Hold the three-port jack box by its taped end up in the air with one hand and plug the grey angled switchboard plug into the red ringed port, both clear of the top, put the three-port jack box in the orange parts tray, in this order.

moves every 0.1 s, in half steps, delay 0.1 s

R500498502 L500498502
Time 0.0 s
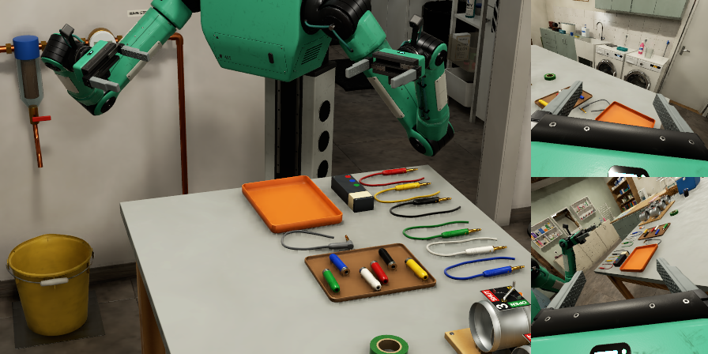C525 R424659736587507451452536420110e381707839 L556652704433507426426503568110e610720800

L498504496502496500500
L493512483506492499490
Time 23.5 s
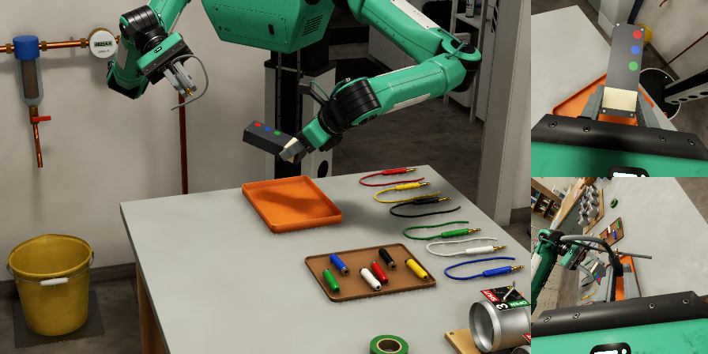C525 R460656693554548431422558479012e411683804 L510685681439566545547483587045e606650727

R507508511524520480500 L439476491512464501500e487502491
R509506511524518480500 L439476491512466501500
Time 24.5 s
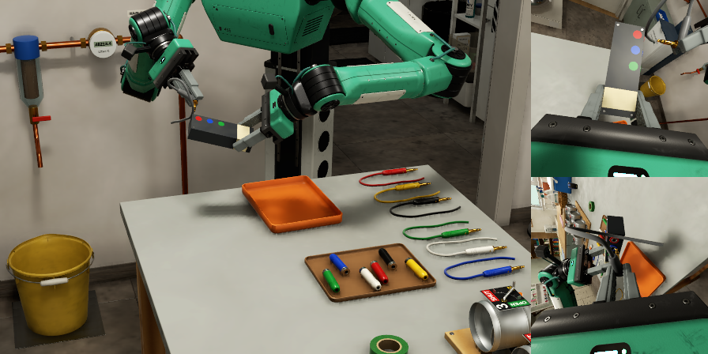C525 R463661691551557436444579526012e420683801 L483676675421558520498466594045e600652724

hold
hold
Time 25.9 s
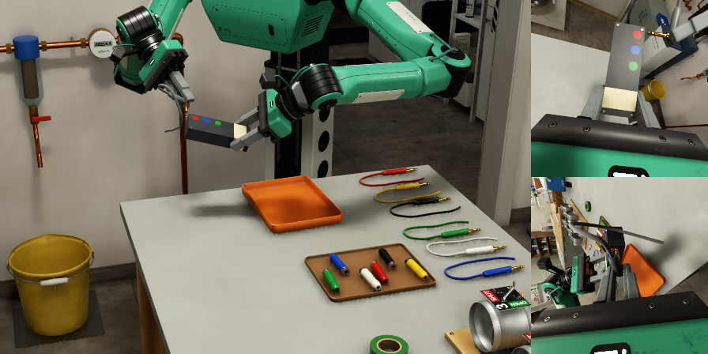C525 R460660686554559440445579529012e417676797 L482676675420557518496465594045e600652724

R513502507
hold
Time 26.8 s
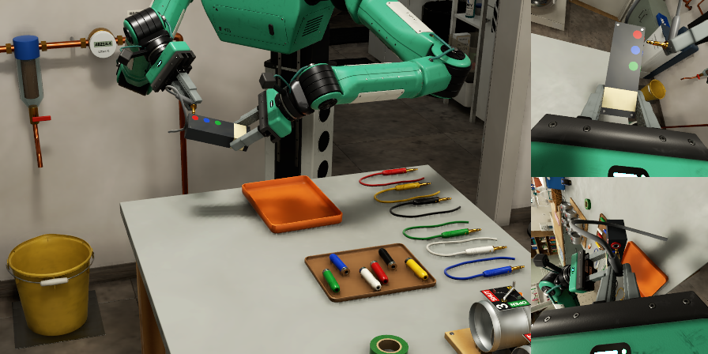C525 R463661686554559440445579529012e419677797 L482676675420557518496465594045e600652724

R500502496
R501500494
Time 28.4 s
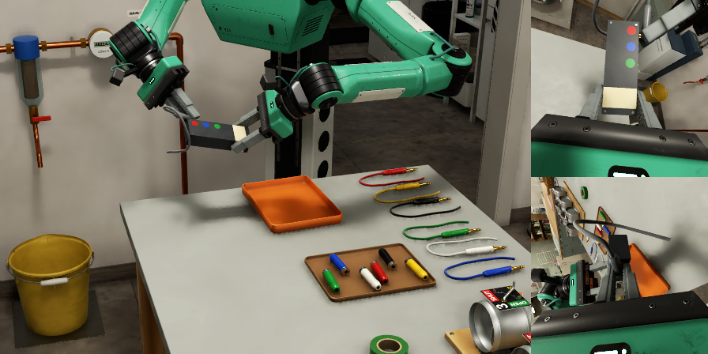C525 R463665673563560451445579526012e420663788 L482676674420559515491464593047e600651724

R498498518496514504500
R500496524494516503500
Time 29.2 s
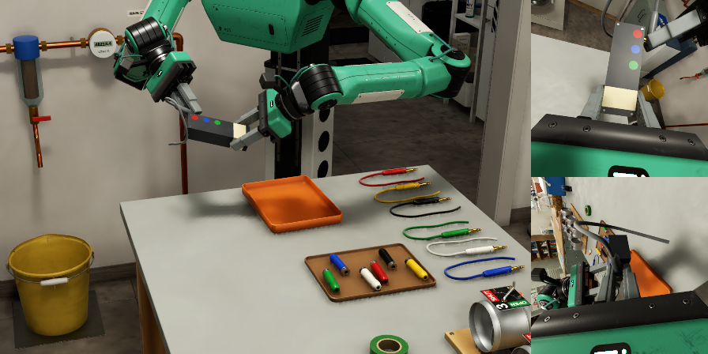C525 R463664678552559439446579530012e418672794 L482676676420557519497465594045e600652724

R499496506
hold
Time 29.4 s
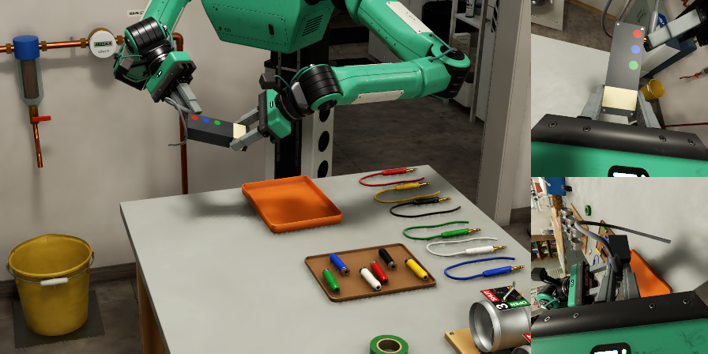C525 R463664679552559439446579530012e418672794 L482676676420557519498465594045e599652724

hold
hold
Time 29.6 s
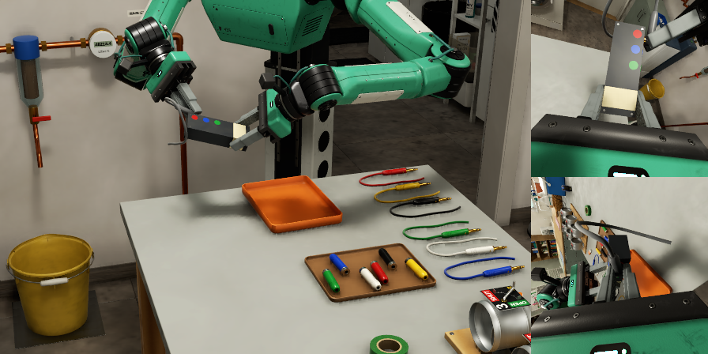C525 R463664679552559439446578530012e418672794 L482676676420557519498465594045e599652724

hold
R500498502500498500510
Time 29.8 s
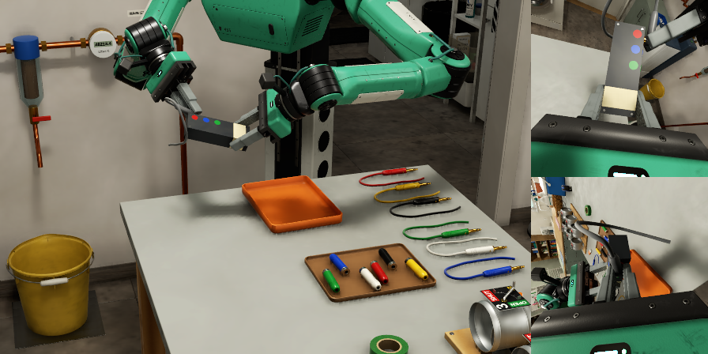C525 R463664679552559439446578530012e418672794 L482676676420557519498465594045e599652724

R498496502
R491488511
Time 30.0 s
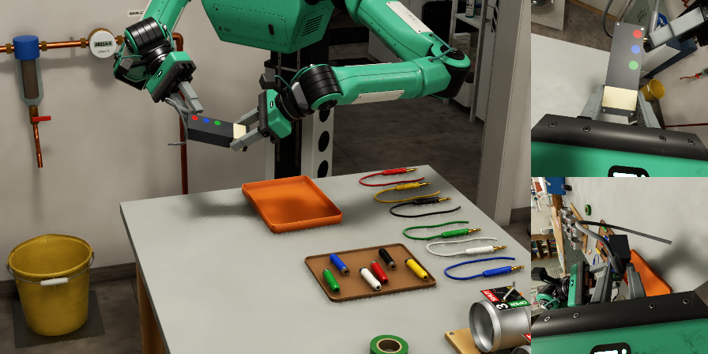C525 R463664678553559439445579529022e418672794 L482676675420557519497465594045e599652724

R480478524500500500506 L502496504498500500500
R471468538 L510500505496506500500
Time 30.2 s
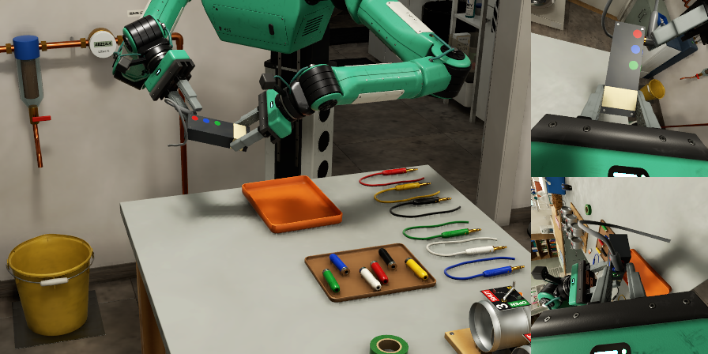C525 R462663680553559439445578529028e417672794 L482676675420557519497465594045e599652724

R464460545500498498506 L522504506492512499500
R464458543 L538512505488518497500
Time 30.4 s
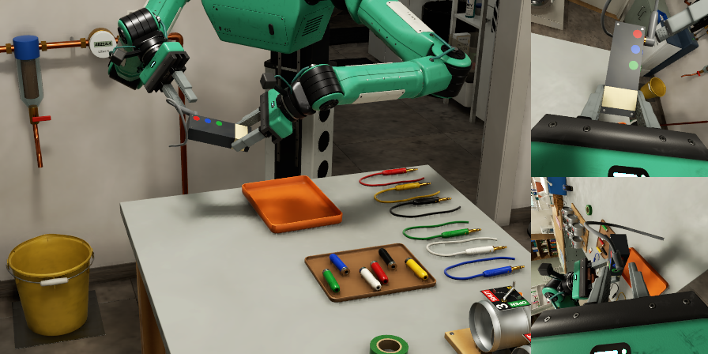C525 R459659684553559439445579529034e414673796 L484676676421558520499467594045e600652724

R468462539500500500506 L548516506486524495500
R475468534 L558520507485528493500
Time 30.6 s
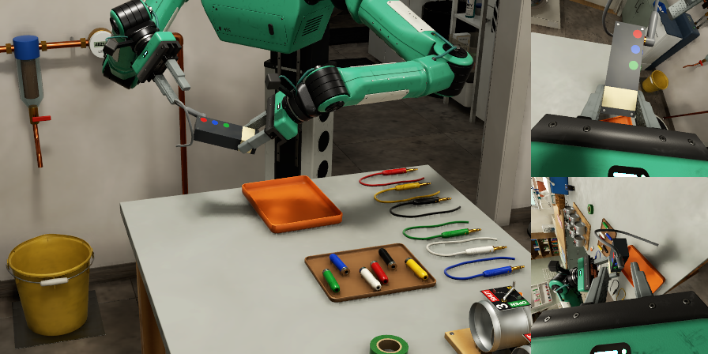C525 R455655688553559439446579529040e410673797 L488678676424560523506471596045e601651724

R482476527 L562520507481530492500
R489486515 L562520507481532492500
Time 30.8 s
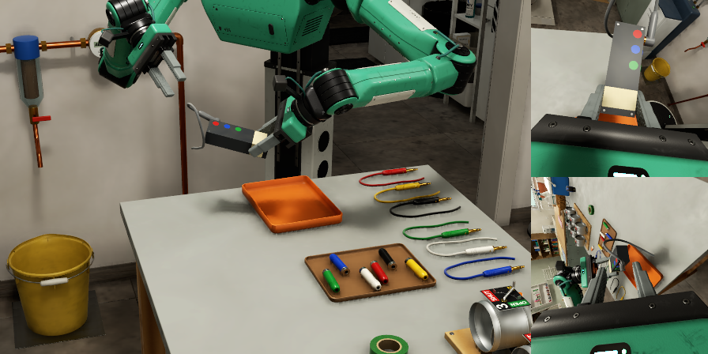C525 R452652691553559439446579529040e407673799 L495681676428564527516477596045e603650725

L564522507481532492500
L562526505483532492500
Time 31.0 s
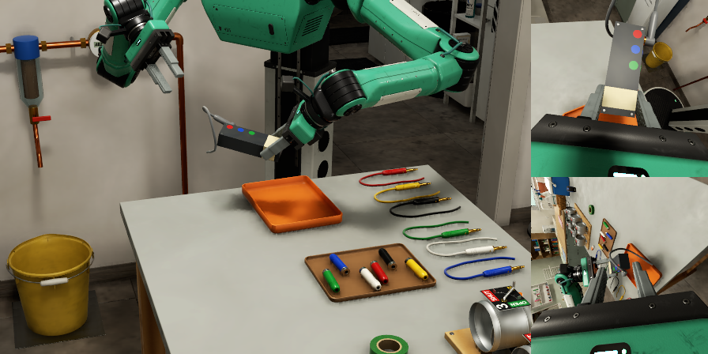C525 R451651692553559439446579529040e406672799 L502683677434568531527484595045e605649726

L562528505483532492500
L560534505483532492500
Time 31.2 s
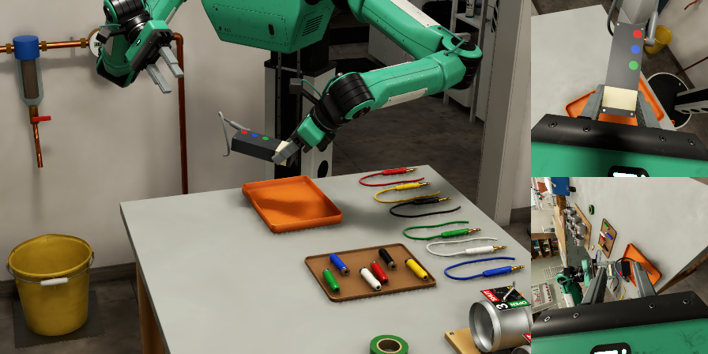C525 R451651692553559439446579529040e406672799 L508687677439572534538489592045e606648727

L554544503483530492500
L540558499484526495500
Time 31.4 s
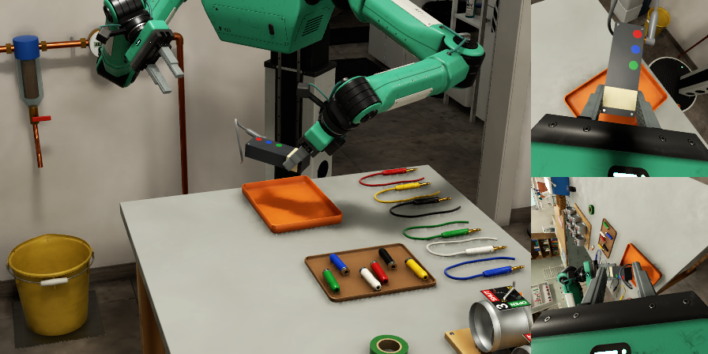C525 R451651692553559439446579529040e406672799 L515691677446576536549494587045e608648728

L528566496486522495500
L514564497490516495500
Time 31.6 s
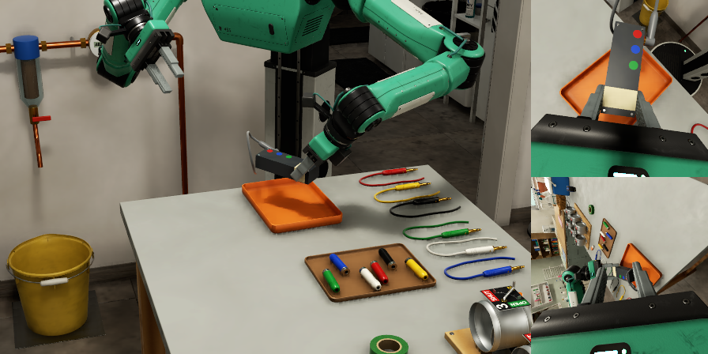C525 R451651692553559439445579529040e406672799 L519698677451579536557498582045e608648728

L502556496494510497500
L498542498496506500500
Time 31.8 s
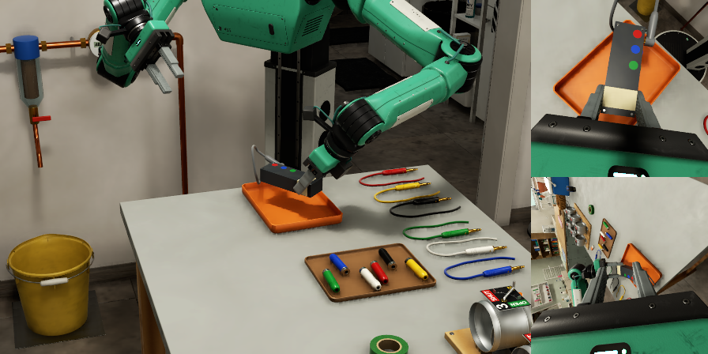C525 R451651692553559439445579529040e406672799 L520705676454581536561499579045e607650728

L498528500
L500512502498502500500
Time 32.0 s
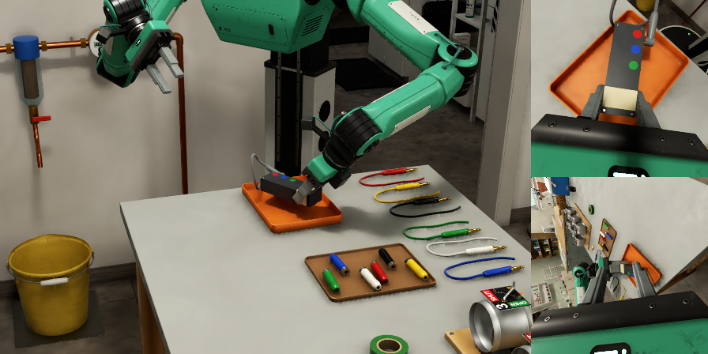C525 R451651692553559439446579529040e406672799 L520710676455582536563500578045e605653728

hold
L500496502
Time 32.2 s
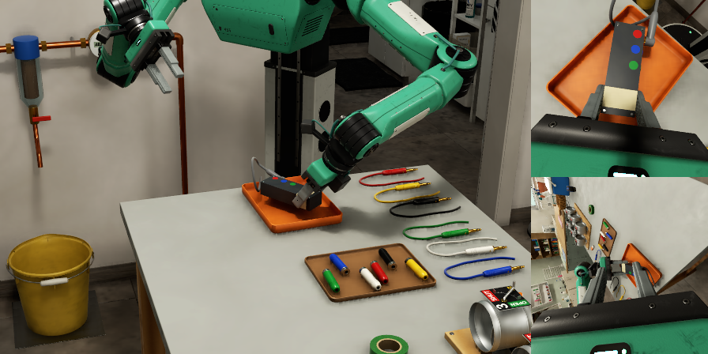C525 R452651692553559439445579529040e406672799 L520711676455582536563500577045e605653728

hold
hold
L500500504
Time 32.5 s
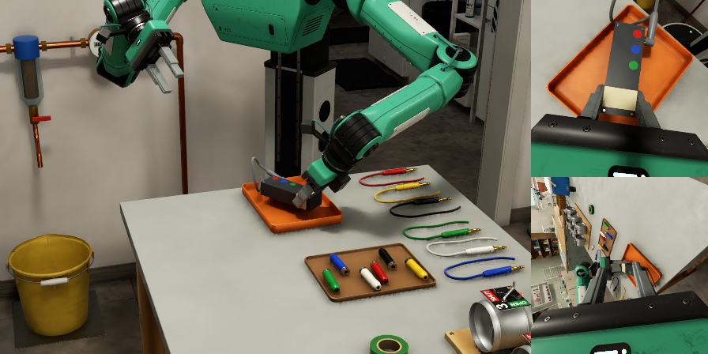C525 R451651692553559439445579529040e406672799 L520711675455582536563500577045e604653727

L500506504
L500508504502498500500
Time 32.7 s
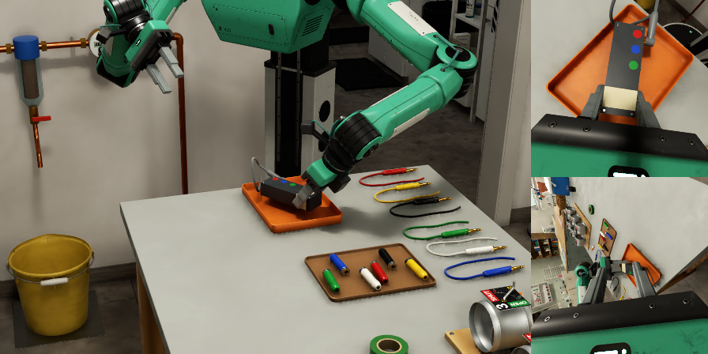C525 R451651692553559439446579529040e406672799 L520712676455582536563500578045e604653727

L500508502
L500506502
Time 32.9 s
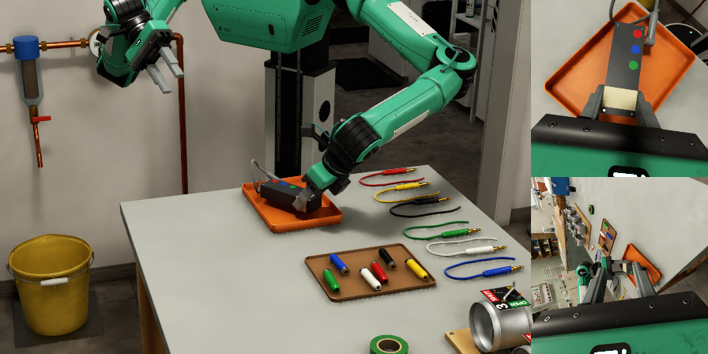C525 R451651692553559439446579529040e406672799 L520713676455582536563500578045e604654728

L500506504
L500508504
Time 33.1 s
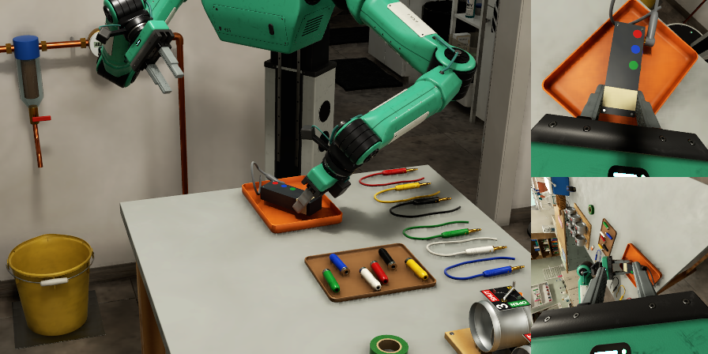C525 R451651692553559439446579529040e406672799 L520714675455582536562500578045e604654728

L500508504
L500506502
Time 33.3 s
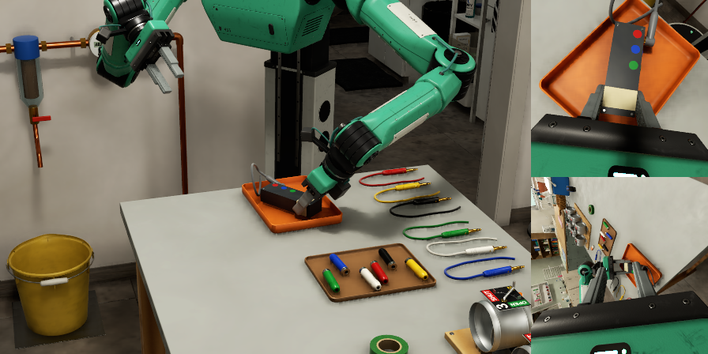C525 R451651692553559439445579529040e406672799 L520716676455582536562500578045e604655728

L500504502
L500502504
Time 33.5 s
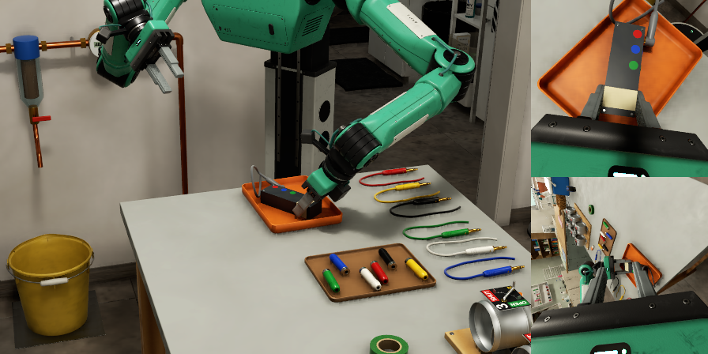C525 R451651692553559439445579529040e406672799 L520717675455582536563500578045e604655728

L500496504
hold
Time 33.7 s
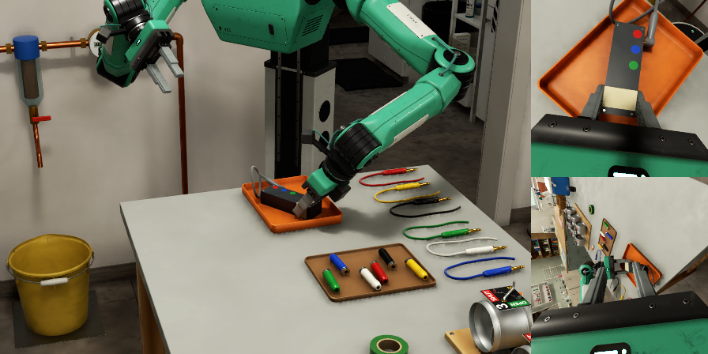C525 R451651692553559439445579529040e406672799 L520717675455582536563500578045e604655728

hold
hold
hold
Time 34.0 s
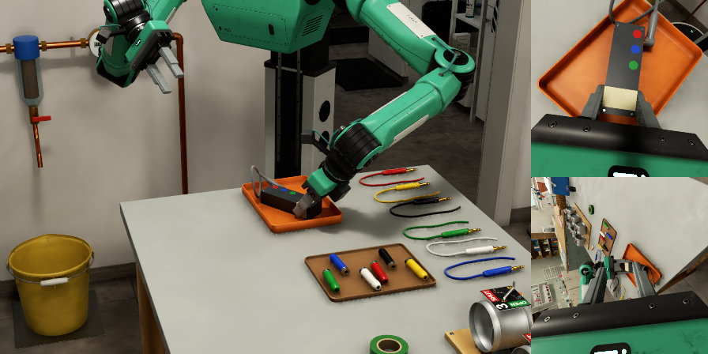C525 R451651692553559439446579529040e406672799 L520717676455582536563500578045e604655728

hold
L500498504500500500510
L500498504500500500509
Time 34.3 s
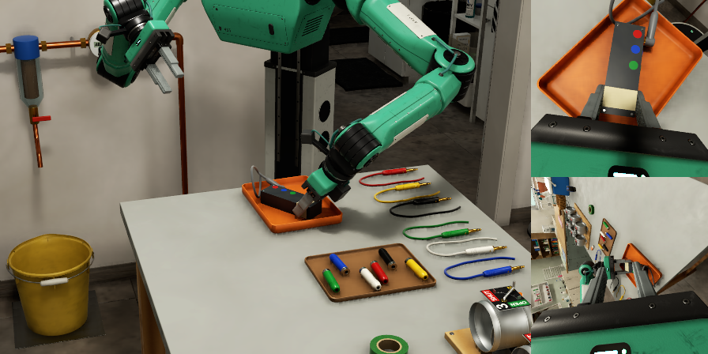C525 R451651692553559439446579529040e406672799 L520717676455582536563500578047e604655728

hold
L500496502
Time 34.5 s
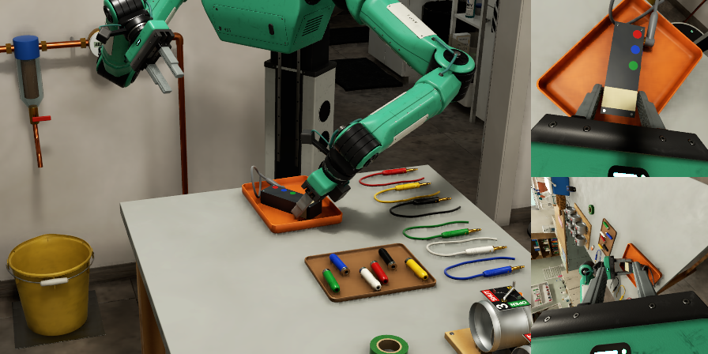C525 R451651692553559439445579529040e406672799 L520717676455582536563500578054e604655728

L500492502
L502476500
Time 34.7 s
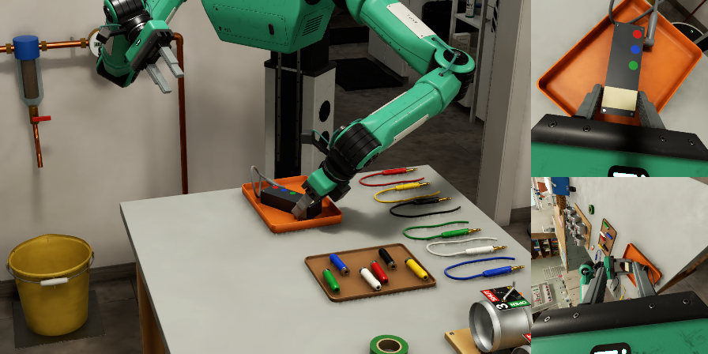C525 R451651692553559439445579529040e406672799 L520716676455582536563500578054e604655728

L506458497
L513438493
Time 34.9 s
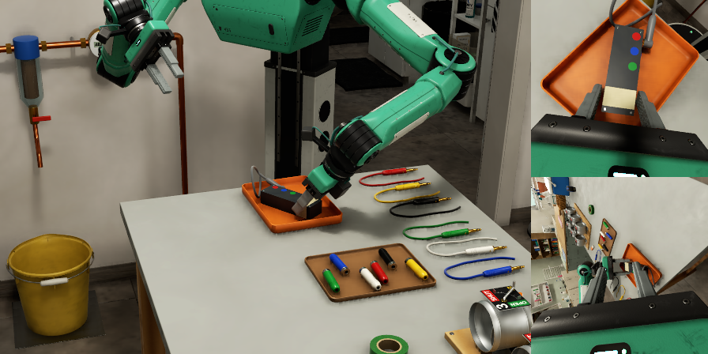C525 R451651692553559439446579529040e406672799 L521714675455582536562500578054e604655728

L517426491
L521418488
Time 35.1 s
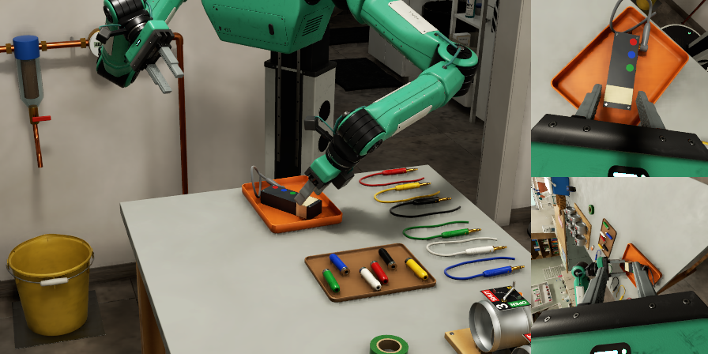C525 R451651692553559439446579529040e406672799 L522707674455582536562500578054e605652727

L521418486
L521426488
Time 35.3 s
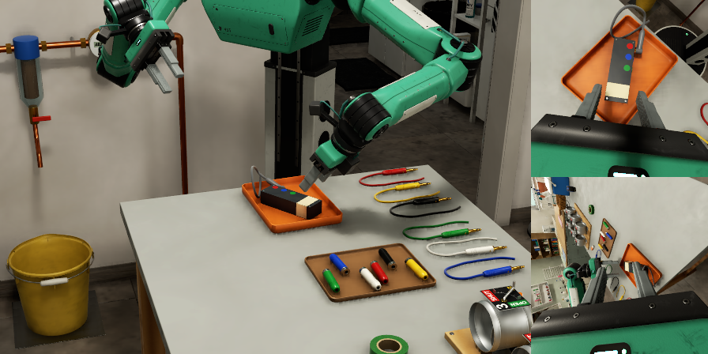C525 R451651692553559439445579529040e406672799 L525698672455582536562500578054e606649727

L517436489
L513446491
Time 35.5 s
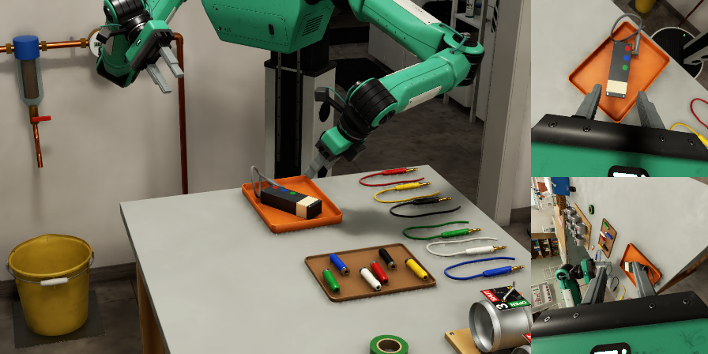C525 R451651692553559439446579529040e406672799 L527690670455582536562500578054e607646727

L510460495
L506480501
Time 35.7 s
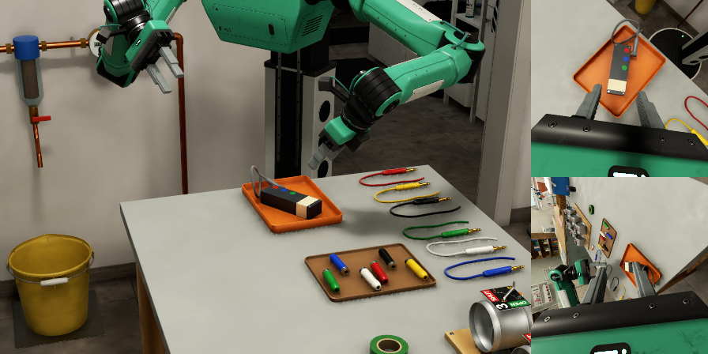C525 R451651692553559439446579529040e406672799 L528685669455582536562500578054e607645726

hold
hold
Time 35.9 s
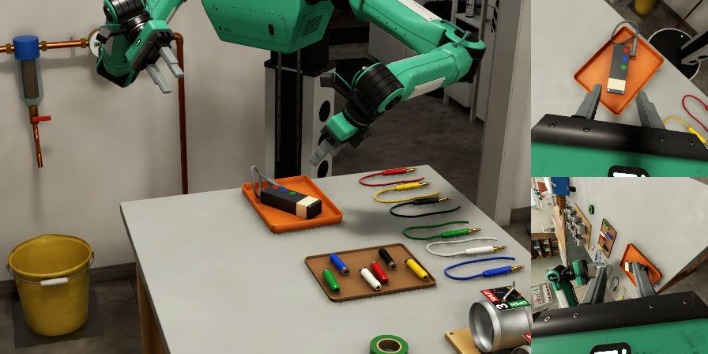C525 R451651692553559439446579529040e406672799 L529684669455582536562499578054e607644726

hold
hold
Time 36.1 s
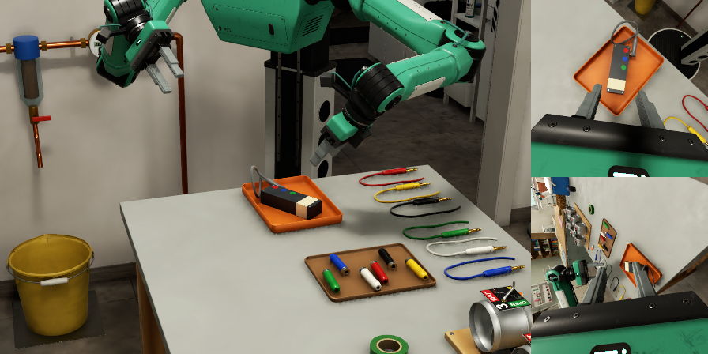C525 R451651692553559439445579529040e406672799 L529684669455582536562499578054e607644726

hold
hold
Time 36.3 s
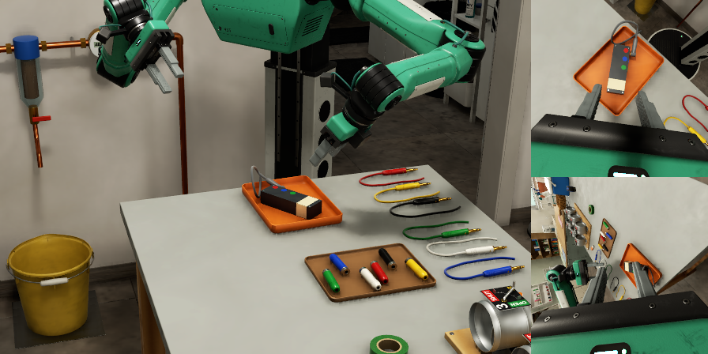C525 R451651692553559439445579529040e406672799 L529684669455582536562499578054e607644726

hold
hold
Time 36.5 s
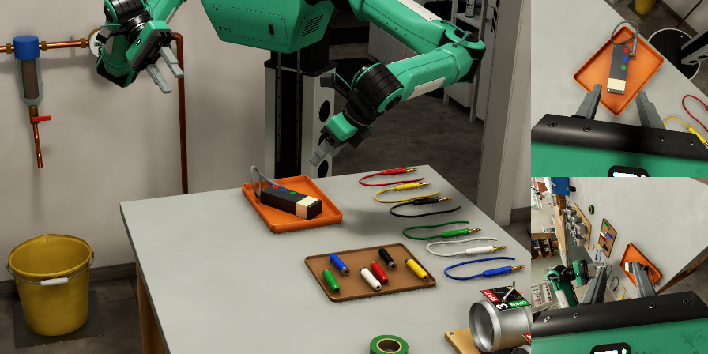C525 R451651692553559439445579529040e406672799 L529684669455582536562499578054e607644726

done
